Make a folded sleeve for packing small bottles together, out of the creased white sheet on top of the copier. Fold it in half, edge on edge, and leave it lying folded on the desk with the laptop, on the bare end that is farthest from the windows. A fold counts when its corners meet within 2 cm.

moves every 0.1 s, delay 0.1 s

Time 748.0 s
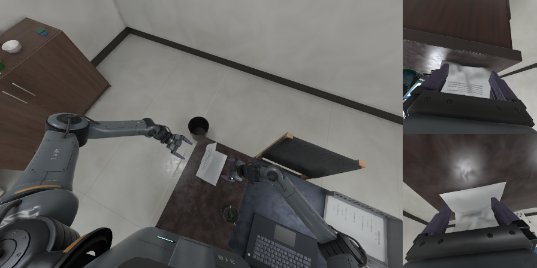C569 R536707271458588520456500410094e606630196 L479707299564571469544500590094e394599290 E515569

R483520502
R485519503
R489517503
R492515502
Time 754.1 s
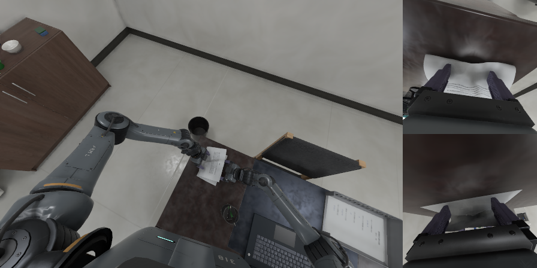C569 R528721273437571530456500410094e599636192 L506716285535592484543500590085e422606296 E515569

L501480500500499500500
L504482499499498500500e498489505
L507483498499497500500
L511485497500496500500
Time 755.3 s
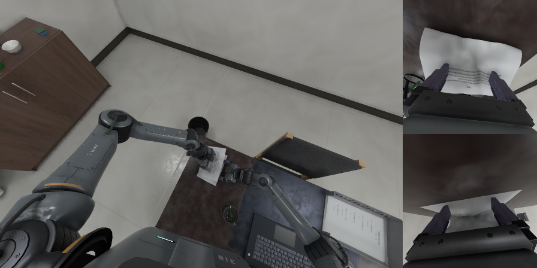C569 R528721273437571530456500410094e599636192 L516711282537592486536500593093e427606296 E515569

L502510499
L501509499
L500506499
hold
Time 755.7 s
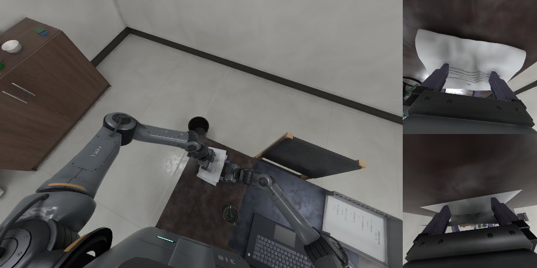C569 R528721273437571530456500410094e599636192 L516715281537592486536500593094e429608295 E515569

hold
hold
L499502500
L498503500500501500500
L497503499500502500500
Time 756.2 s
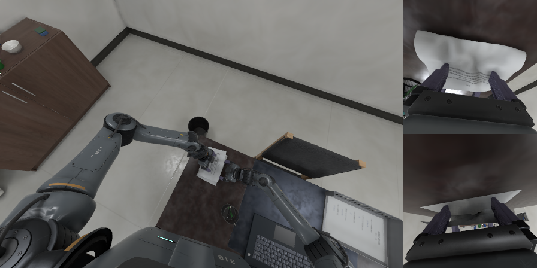C569 R528721273437571530456500410094e599636192 L516715282537592486537500593093e429608295 E515569

L497502500500503500500
L497502500500503500500
L497502499500503500500
L496502499500504500500
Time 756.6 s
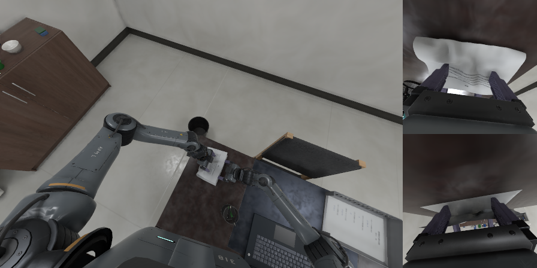C569 R528721273437571530456500410094e599636192 L515716281536592484541500591093e429608295 E515569

L495501499500504500500
L495501499500504500500
L496502499500504500500
hold
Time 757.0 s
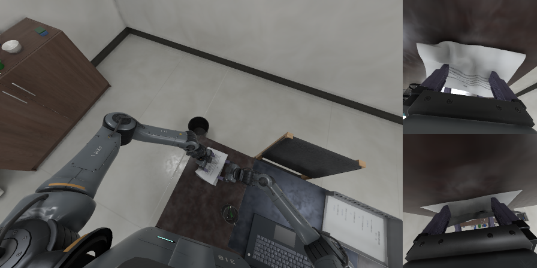C569 R528721273437571530456500410094e599636192 L513717281535592482546499589093e429608295 E515569

hold
hold
hold
L500500499500499501500e502498501
L501500498500497500500e501499501
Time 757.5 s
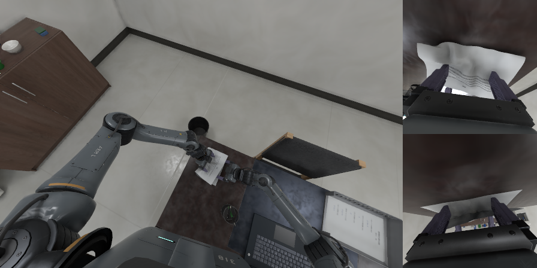C569 R528721273437571530456500410094e599636192 L513717281535592482546500589093e429608296 E515569

L502500497500496500500
L501500497500496500500
L502500498500496500500
L501500498500496500500
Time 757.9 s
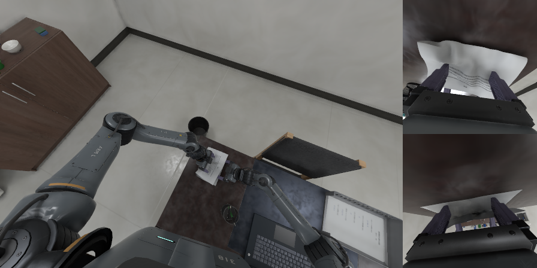C569 R528721273437571530456500410094e599636192 L514717280536592485541500591093e428608295 E515569

hold
L500500500500499500500
hold
L500500500
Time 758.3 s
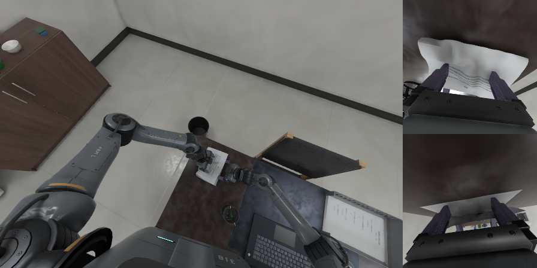C569 R528721273437571530456500410094e599636192 L514717280536592485538500592094e428608295 E515569

R500502500
R501499499
R504496498500500499500
R510495495500500499500
R517496493500500498500
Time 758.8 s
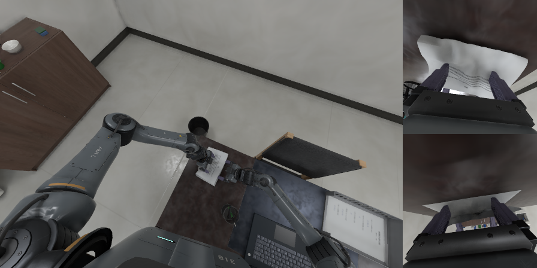C569 R530720272438572530456500410094e601634191 L514717280536592485538500592094e428608295 E515569

R520498491499500498500
R519497491499500498500
R513488493498500496500
R507480496497500493500
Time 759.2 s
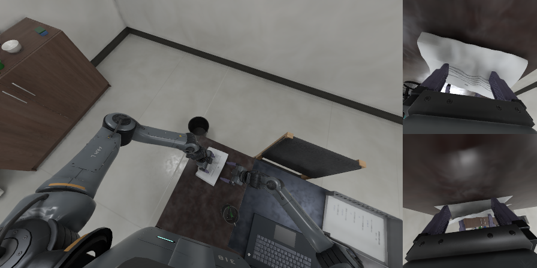C569 R537717268441575529456500410094e606630187 L514717280536592485539500592094e428608295 E515569

R502473500496500491500
R498470501495500491500
R491476504496500492500
R484486508497500493500
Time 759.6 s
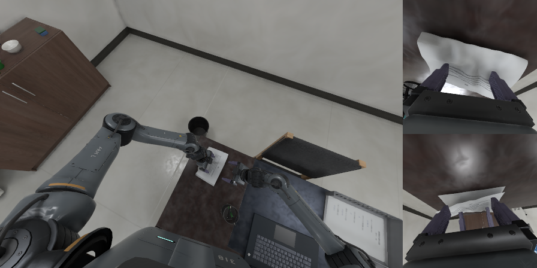C569 R537706269452584524456500410094e609628190 L514717280536592485539500592094e428608295 E515569

R477495510497499494500
R476499511497499495500
R484500507498500497500
hold
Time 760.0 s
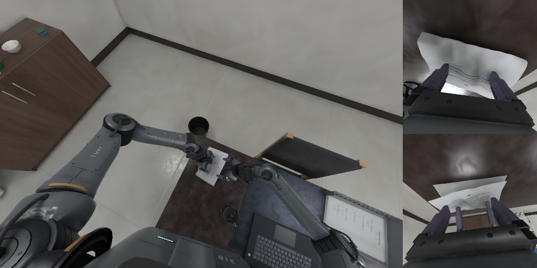C569 R528704273457588521457500410094e603632199 L514717280536592485538500592094e428608295 E515569

R501501499
hold
hold
hold
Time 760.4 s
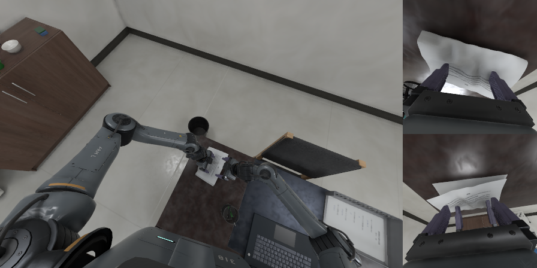C569 R528704273458588521456500410094e603632199 L514717280536592485539500592094e428608295 E515569

R500500500
R499501500
R495507501500503500500
R492514502500505500500
R492516501500504500500
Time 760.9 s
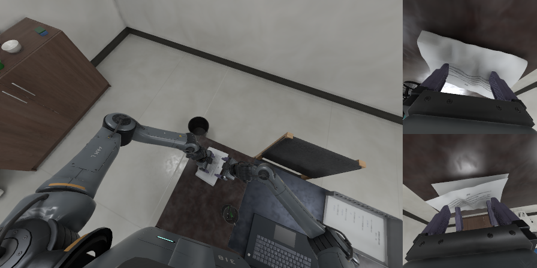C569 R526707273458588522453500412094e601634199 L514717280536592485539500592094e428608295 E515569

R495515500500503500500
R498513500
R499512499500501500500
R500512498500501500500
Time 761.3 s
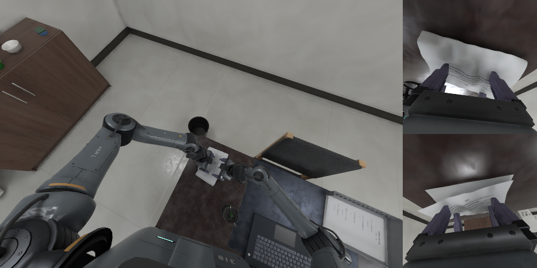C569 R525713273459588523451500413094e598636198 L514717280536592485539500592094e428608295 E515569

R500512497
R500512497500501500500
R500511499
R500510500
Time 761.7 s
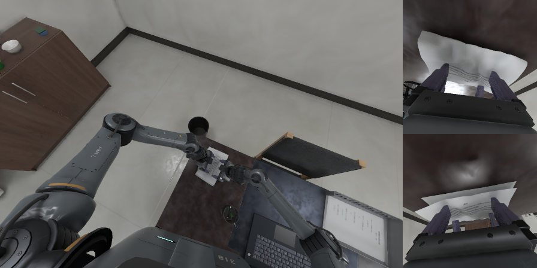C569 R525719272459588523449500414094e597637197 L514717280536592485539500592094e428608295 E515569

R500507499
R500506499
R500505500
R500503500
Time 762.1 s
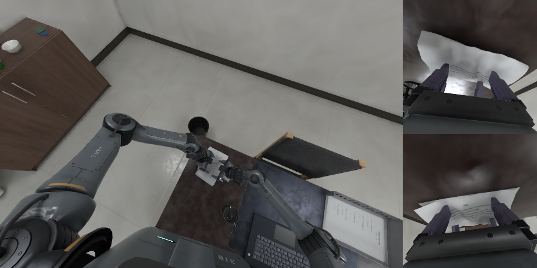C569 R525721272459588524449500414094e596637197 L514717280536592485539500592094e428608295 E515569

hold
hold
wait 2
L500499500
R500501500
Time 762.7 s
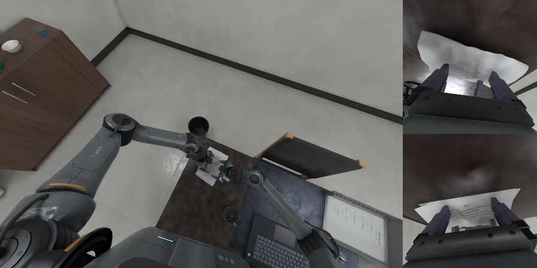C569 R525722272459588524449500414094e596637197 L514717280536592485539500592094e428608295 E515569

R500502500 L500498500
R500502500 L499497500500500500491
L497491501501502502500
L495485501502504505500
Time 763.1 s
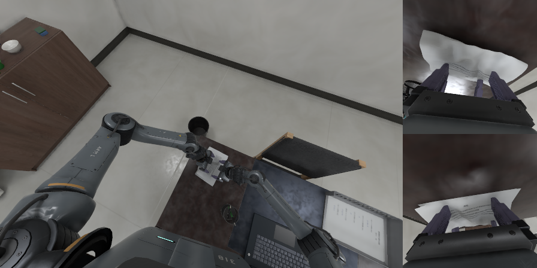C569 R525722272459588524449500414094e596637197 L513715280535592486539499592094e428607296 E515569

L491486502503506507500
L486491503503507508500
L480497504504507509500
L478502505505506509500
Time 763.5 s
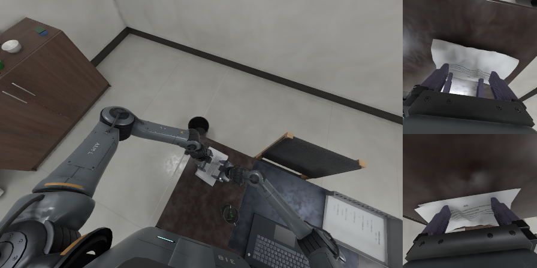C569 R525722272459588524449500414094e596637197 L507710281523597488548500588094e430602298 E515569

L482505504504505507500
L489507502502503505500
L495509500e506500500
L498510499e505502499
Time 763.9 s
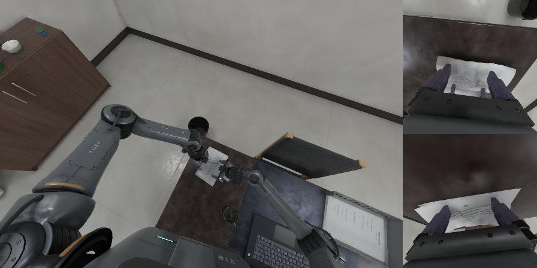C569 R525722272459588524449500414094e596637197 L502713283515598491552500585085e432601299 E515569

L499510500
L499509500
L499505500
hold
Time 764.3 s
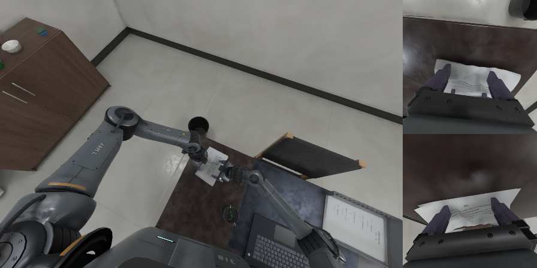C569 R525722272459588524449500414094e596637197 L502717283515598490552500585084e433603298 E515569

L500501500
hold
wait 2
L500502500
L499504500501501500509
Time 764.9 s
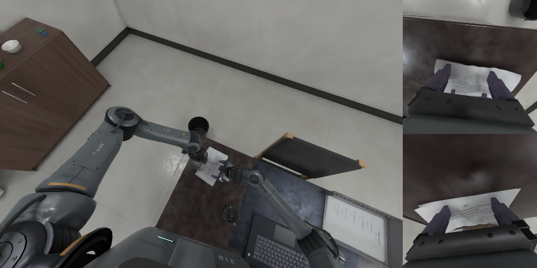C569 R525722272459588524449500414094e596637197 L502717283515598490552500585085e433603298 E515569

L499504500
L499505500500500500500
L499505499
L499505499
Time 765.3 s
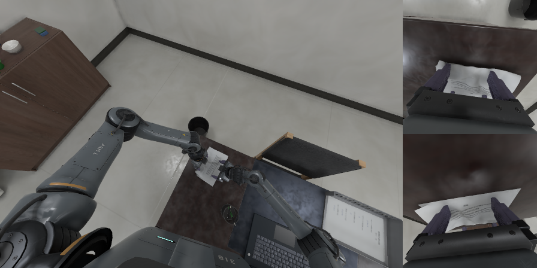C569 R525722272459588524450500414094e596637197 L502719283515598490553500585093e433604297 E515569

L498505498
L498505498
hold
hold
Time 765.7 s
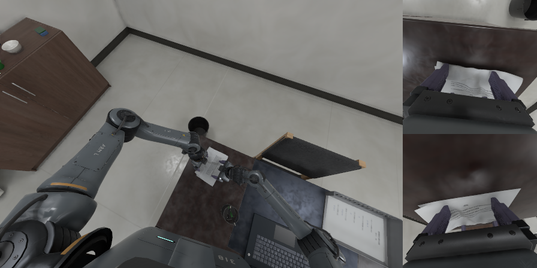C569 R525722272459588524450500414094e596637197 L501720283515598490553500585093e433605297 E515569

hold
hold
L498501499
L497501499500501500500
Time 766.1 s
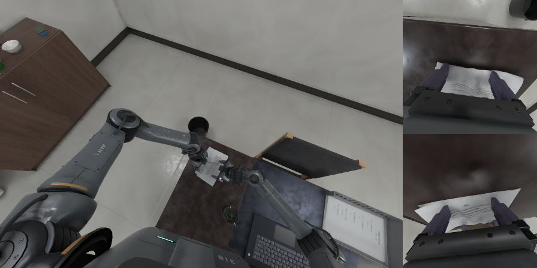C569 R525722272459588524450500414094e596637197 L501720282515598491553500585093e433605297 E515569

L497502499500502500500
L497502499
L497502499500501500500
L496502499500502500500
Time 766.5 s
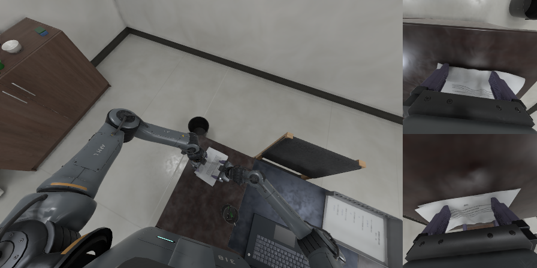C569 R525722272459588524450500414094e596637197 L500721282515598490555500584093e432605297 E515569

L497502499
L498502499501501500500
L498503499500501500500
L497503499500501500500
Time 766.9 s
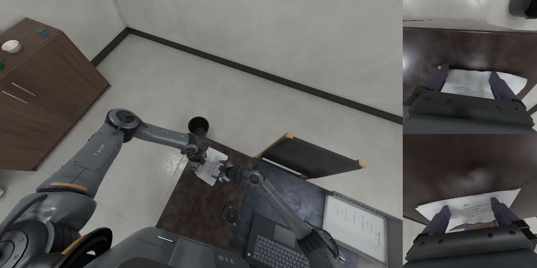C569 R525722272459588524450500414094e596637197 L499722282515598490556500583093e432605297 E515569

hold
hold
hold
L499502499502500503500
L500503499503499506500
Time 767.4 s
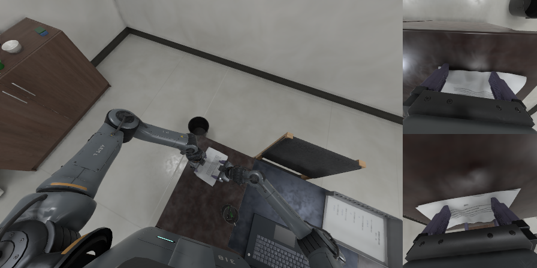C569 R525722272459588524450500414094e596637197 L498722282514599491557499582093e432605297 E515569

L501503499504499507500
L501503499504499507500
L501503499503499504500
L501503499502499502500
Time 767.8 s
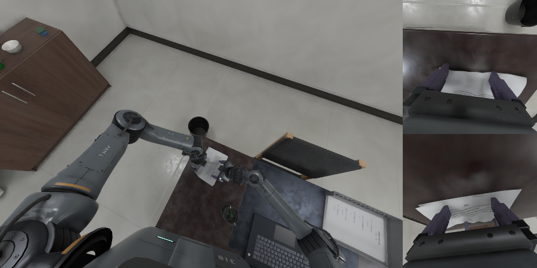C569 R525722272459588524450500414094e596637197 L499723282505600496555500583093e439606296 E515569

L500503499
L501504499501500501500
hold
hold
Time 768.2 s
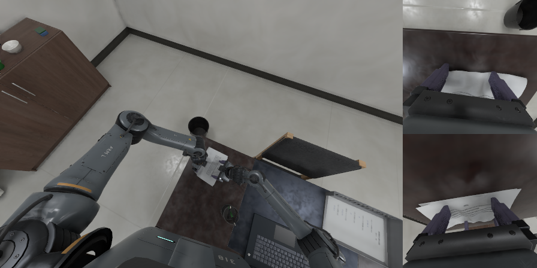C569 R525722272459588523450500414094e596637197 L499723282503600498555500583093e440607296 E515569

hold
L501497499501499500500
L501490499500498500500
L501486499500498499500
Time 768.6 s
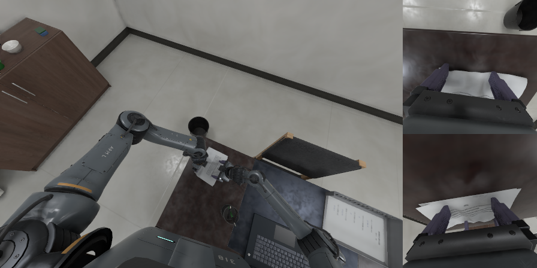C569 R525722272459588524450500414094e596637197 L499722281503600498555500584094e440606296 E515569

L502486499
L507491495501499501500
L512495492501499502500e517499499
L513499490501500502500
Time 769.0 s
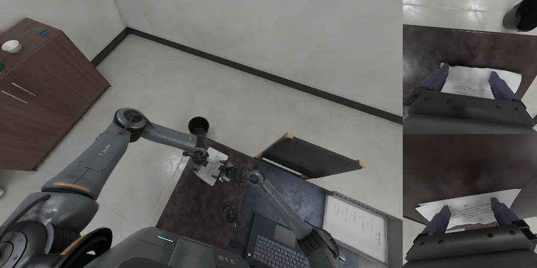C569 R525722272459588524449500414094e596637197 L501717280502600499553500585094e442604297 E515569

L511502492501500502500
R500502499 L506506495
L502508498
L499506500
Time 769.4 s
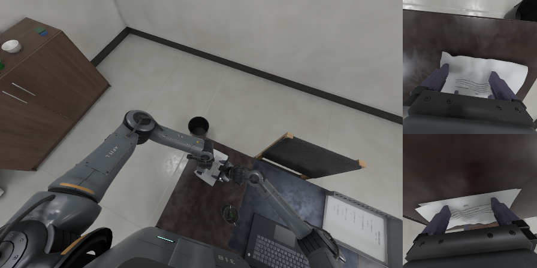C569 R525722272459588524449500414094e596637197 L504719277500600500553500585094e446606295 E515569

hold
hold
hold
L499502500
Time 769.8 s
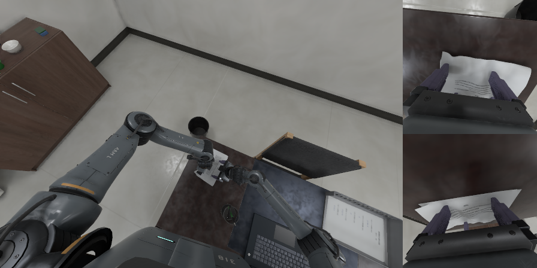C569 R525722272459588524449500414094e596637197 L504720277500600500553500585094e446606295 E515569

L498504500
L498505501
L498505501
L498504501
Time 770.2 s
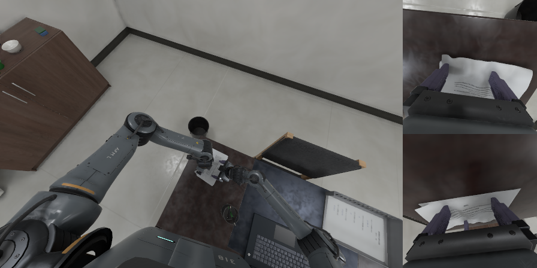C569 R525722272459588524449500414094e596637197 L504721278500600500553500585094e446607294 E515569

L497503501
L496503501
L496502501
L496501501
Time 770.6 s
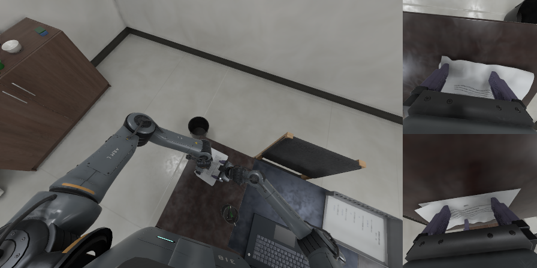C569 R525722272459588524449500414094e596637197 L502723278500600500553500585093e445608294 E515569

L496501501
L495501501
L495501501
L495501501
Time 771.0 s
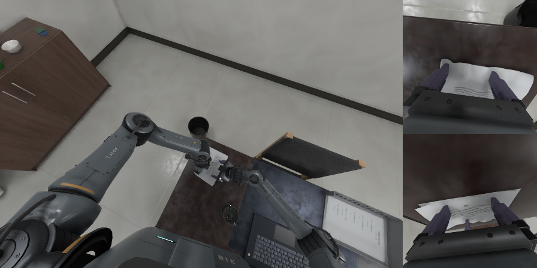C569 R524722272459588524449500414094e596637197 L501723278500600500553500585093e444608295 E515569

L495500501
hold
hold
hold
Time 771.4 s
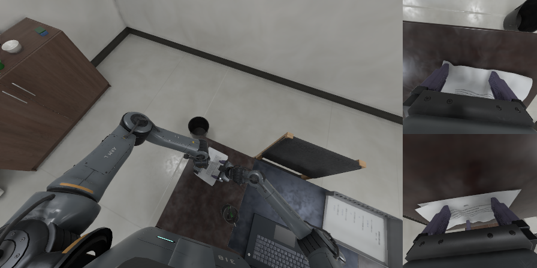C569 R525722272459588524449500414094e596637197 L499723279500600500553500585094e443607295 E515569

L500502500
L499503500
L499503500
L498503500
L498503500
